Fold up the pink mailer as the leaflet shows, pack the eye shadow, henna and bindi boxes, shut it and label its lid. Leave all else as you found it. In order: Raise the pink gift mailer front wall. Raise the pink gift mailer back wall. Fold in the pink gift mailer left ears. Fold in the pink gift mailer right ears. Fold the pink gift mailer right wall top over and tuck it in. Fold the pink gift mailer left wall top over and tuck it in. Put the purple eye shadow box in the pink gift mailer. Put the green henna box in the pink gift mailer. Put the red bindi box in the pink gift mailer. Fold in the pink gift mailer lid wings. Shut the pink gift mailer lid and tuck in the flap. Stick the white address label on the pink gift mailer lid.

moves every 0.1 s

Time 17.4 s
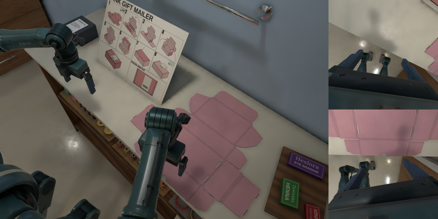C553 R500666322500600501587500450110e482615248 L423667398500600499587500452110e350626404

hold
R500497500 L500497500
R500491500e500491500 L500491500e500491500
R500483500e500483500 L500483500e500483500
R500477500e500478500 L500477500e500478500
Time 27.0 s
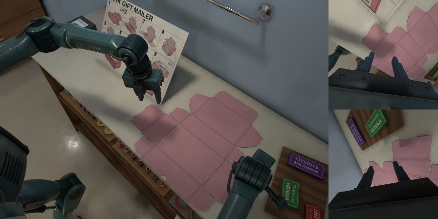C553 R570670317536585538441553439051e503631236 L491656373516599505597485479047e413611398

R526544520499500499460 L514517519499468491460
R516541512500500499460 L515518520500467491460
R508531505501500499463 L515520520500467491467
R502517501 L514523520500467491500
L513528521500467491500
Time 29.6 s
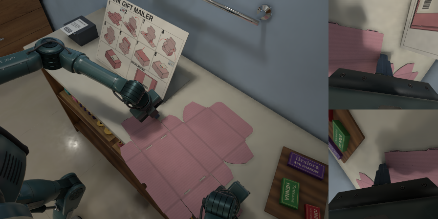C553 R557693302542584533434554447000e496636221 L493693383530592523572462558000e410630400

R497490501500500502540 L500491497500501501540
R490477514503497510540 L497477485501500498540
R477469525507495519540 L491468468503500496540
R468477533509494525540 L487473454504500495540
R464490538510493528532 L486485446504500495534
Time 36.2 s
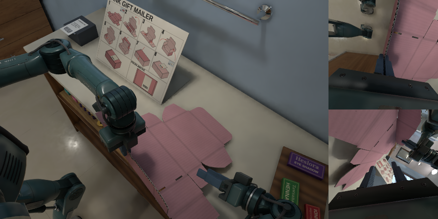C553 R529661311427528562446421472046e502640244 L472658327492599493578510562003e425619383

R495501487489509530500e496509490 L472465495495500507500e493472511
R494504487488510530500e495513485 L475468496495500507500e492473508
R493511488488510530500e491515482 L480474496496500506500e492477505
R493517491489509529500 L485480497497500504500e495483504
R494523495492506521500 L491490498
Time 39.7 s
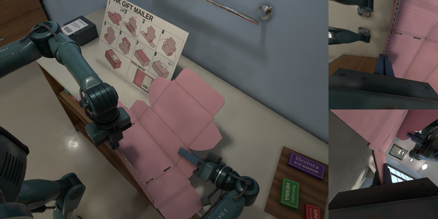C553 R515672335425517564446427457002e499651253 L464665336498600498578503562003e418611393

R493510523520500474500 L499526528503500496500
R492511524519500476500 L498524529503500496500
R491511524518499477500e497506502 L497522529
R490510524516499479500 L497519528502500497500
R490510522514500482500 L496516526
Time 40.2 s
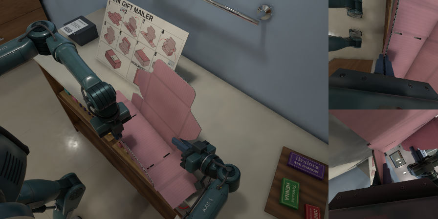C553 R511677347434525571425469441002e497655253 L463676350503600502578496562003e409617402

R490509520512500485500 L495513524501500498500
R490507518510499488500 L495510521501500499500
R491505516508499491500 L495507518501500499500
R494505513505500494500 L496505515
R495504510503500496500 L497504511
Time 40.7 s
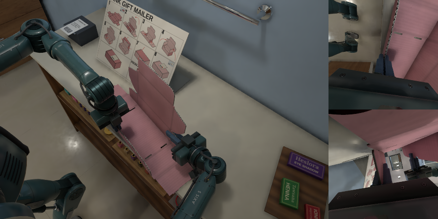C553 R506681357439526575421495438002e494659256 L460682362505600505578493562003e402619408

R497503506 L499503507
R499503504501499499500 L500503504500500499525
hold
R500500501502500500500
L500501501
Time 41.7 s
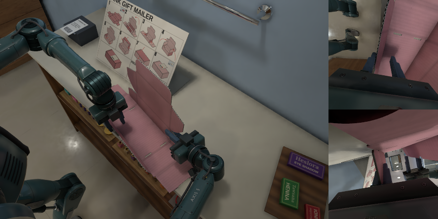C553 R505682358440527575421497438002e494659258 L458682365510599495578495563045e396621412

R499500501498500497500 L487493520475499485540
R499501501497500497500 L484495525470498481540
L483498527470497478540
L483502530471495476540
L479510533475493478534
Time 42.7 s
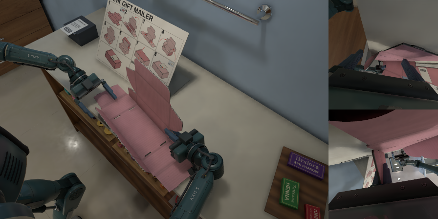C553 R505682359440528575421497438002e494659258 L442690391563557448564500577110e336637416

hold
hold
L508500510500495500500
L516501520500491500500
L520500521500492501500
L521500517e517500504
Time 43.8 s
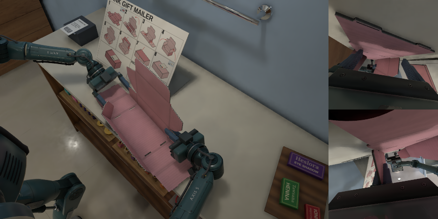C553 R505682359440529575421497439002e494658258 L458690400562558446566500575107e352641418

L497500492500516500480
L491500492500511500500
L490500492500506500480
L493498493503501501500
L499495493506498503490
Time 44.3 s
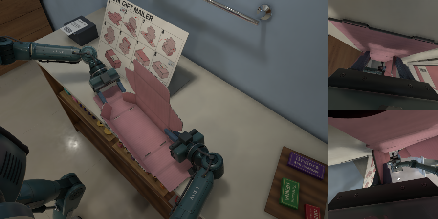C553 R505682359440529574422497438002e494658258 L455690396551559437578499563073e355642418

L503493492508499505490
L505494491510500507490
L506496490511500508484
L507496490512500509481
L507497490512500510500
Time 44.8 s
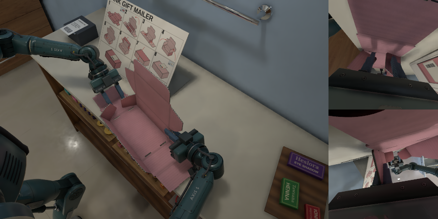C553 R505682359440529574422497438002e494658258 L457687391542576451577498563041e360635420

L507499489512500510497
L507500488512500509500
L508500489511500508509e526486499
L508500489509500507500
L508501491507500506521
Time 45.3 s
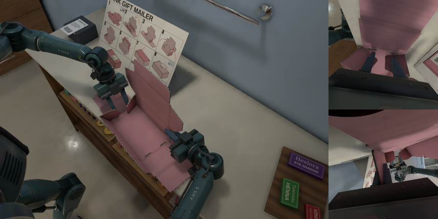C553 R505682359440529574422497438002e494659258 L461687386528591469577498563047e373628419

L507502492504500503500
L505504493501500501520
L504505494
L504505495500500500513
L503504496
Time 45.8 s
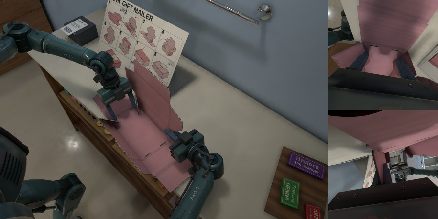C553 R505682359440529574422497438002e494659258 L464688382525593473577497563083e379628418

L502504497
hold
L501501500500500500490
L499499503500500500490
L497496505500500500490
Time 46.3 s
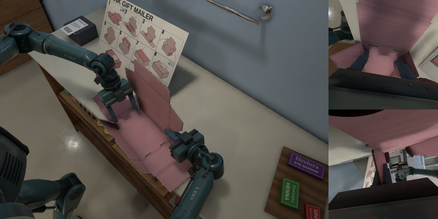C553 R505682359440529574422497438002e494659258 L464689382525593472578498563074e379628418

L495494508501500500490
L493494510501500501490
L489495515502500502469
L484495521505502503482
L478488527516511504500
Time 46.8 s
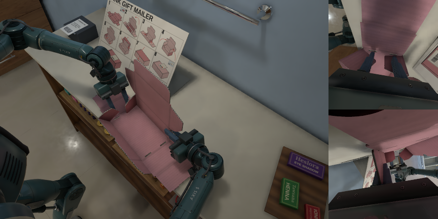C553 R505682359440529574422497438002e494659258 L459686389522594476578497562045e374626420

L476480528526521504500
L482476518532527501500
L490477506533531499500
L496479498533533497500
L499483493532534496500
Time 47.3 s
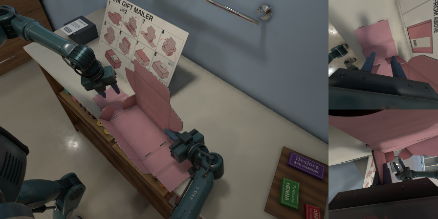C553 R505682359440529574422497438002e494659258 L451675396522595522597476507044e373614420

L501488489531533497500e511486497
L504493486532533497500e515488496
L506498483532533496500
L506505481530532496500
L502521479525527496500
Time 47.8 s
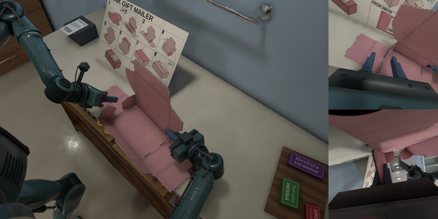C553 R505682359440529574422497438002e494659258 L453672388552570550577488437044e382610418

L498537479520521497500e527521491
L501540487511512498500e533507486
L506533498e536484482
L511516508500501500500e521481487
L514501513e503485497
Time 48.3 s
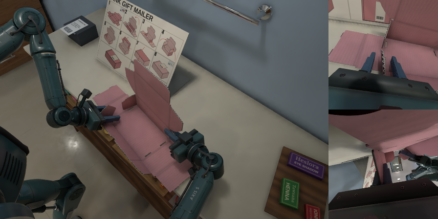C553 R505682359440529575422497438002e494659258 L455689384564558550562500421044e397611411

L515495513e497489501
L515495512500499501489e498494500
L516497512e499496500
L516499511500499500460
L511500507500500499466
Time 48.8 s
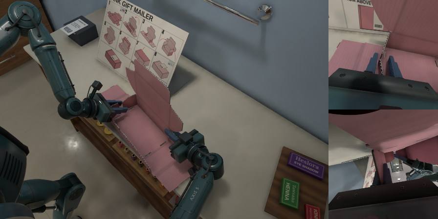C553 R505682359440529575421497438002e494659258 L463686390563559550562500422026e396607411

hold
hold
hold
hold
L499501501501500501500
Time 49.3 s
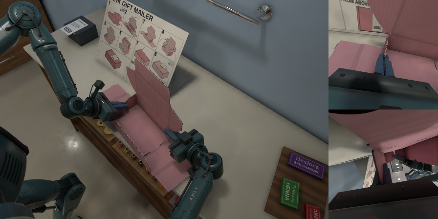C553 R504682359440529575421497438002e494659258 L464686390564559550562499422003e396607411

L500501500502500502500
L500501500504500503500
hold
L500501500
hold
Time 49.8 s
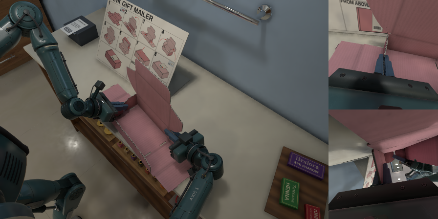C553 R505682359440529575421497438002e494659258 L464686390563559551562502422003e397606410

hold
R500500500499499498531
hold
hold
hold
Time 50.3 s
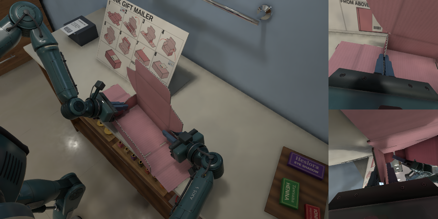C553 R505682359440530574422498438025e494658258 L464686390562559551562502422003e397606410

hold
hold
R502500498
R508494490
R515487479500501501500
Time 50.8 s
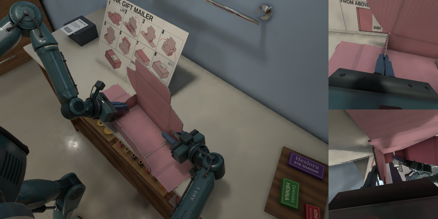C553 R506681357440531574422498438033e495658257 L464686390562559551562502422003e397606410

R521483467
R521483458499502499540
R512490452495503495540
R499501450490504492540
R484514454487505489540
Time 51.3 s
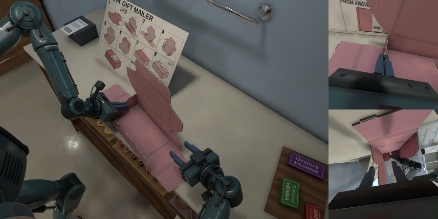C553 R513675334447540574418498442053e496651235 L464686390562559551562502422003e397606410

R472524463486506489540
R465529475490508493540
R463529487495509497539
R470521503499507499500
R481511514500505500500
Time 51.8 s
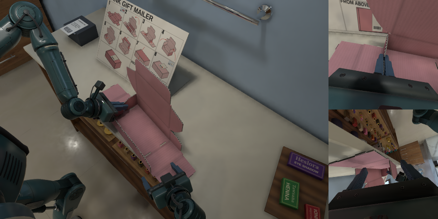C553 R497688322462558572411500454093e489645215 L464686390562559551562502422003e397606410

R501504516500507500500
R518501514500509500500
R524500514500507500500
R522500516500504500500
R518500519
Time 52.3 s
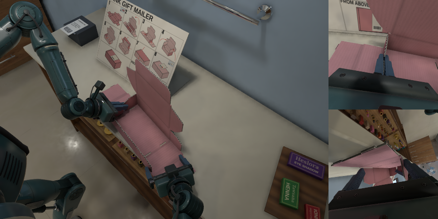C553 R503690332472558577406500465110e491649221 L464686390562559551562502422003e397606410

R514500521500499500500
R507501519500492500500
R500501513500484500491
R495500506500482500500
R491499499500484499477
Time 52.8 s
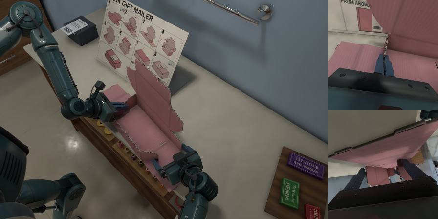C553 R505690340457557570415500448101e495653235 L464686390562559552563502422003e397606410

R490500493500489499500
R491500492500494500490
R492501496498499498490
R494500502496502495490
R494500505493501493490
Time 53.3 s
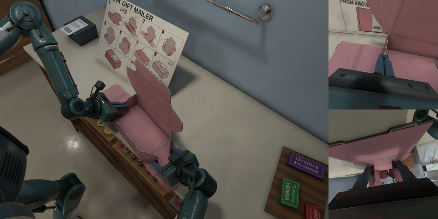C553 R501690337453561564420501440073e495652235 L464686390562559551562502422003e397606410

R494500507491500492490
R493501509489500491490e509488513
R492502510488500491476
R492502511487500491500
R492502510487500490488
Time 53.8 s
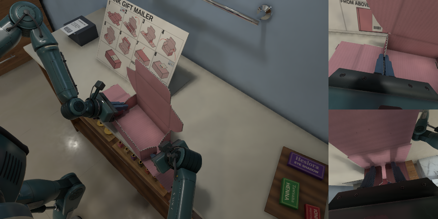C553 R497691342465580548420502439040e499647243 L464686390562559552562502422003e397606410

R492501511488500490500
R492501511490500492509
R492501511491500493500
R493501510493500494520
R493500509496500497500
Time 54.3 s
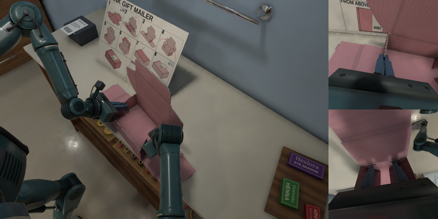C553 R493691347478592532421503439055e502644256 L464686390562559552562502422003e397606410

R495500507499500499520
R495500506
R496500505500500500514
R497500504
R497500503
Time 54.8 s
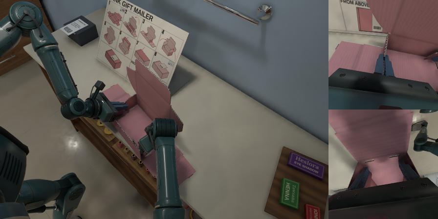C553 R491691350479593531421502439083e502644259 L464686390562559551562502422003e397606410

R498500502
R500500501501500500482
R502500498
R504499495500500500490
R506498493499500500478
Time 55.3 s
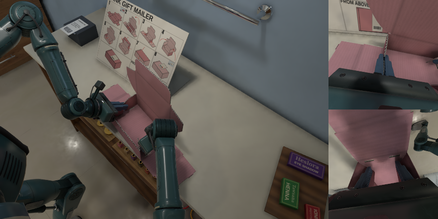C553 R491691350479593531421503439068e502644258 L464686390562559551562502422003e397606410

R508497490498500499490
R512496485497500498490
R517495479496498497460
R522492469494489493460
R523489462493479490460
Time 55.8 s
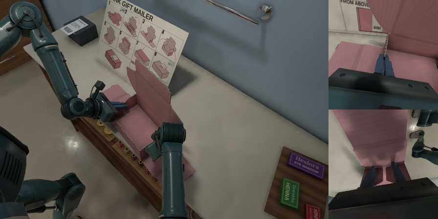C553 R499688339483596524425504433040e503640252 L464686390562559551562502422003e397606410

R520490466494472489460
R517494475495468489500
R514496483497467490500
R513496486498467490500
R512497487498467490500
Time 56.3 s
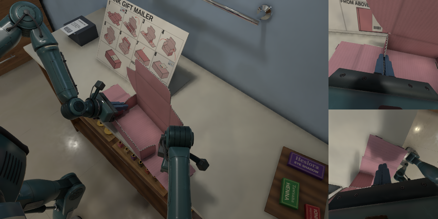C553 R508684326494599510476509403000e504634246 L464686390562559551562502422003e397606410

R511498488498467491500
R512499488498467491500
R513500487498466491500
R515504485498466490500
R516509483499469491500
